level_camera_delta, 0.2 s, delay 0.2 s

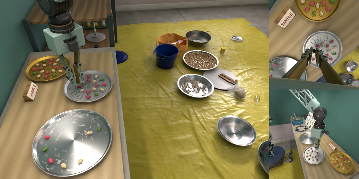R -259 573 686, 1 100 -1, 72 1 70, 14. Camera 658, 0 68 73, 100 0 0

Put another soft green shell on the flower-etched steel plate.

R495514578502512501499
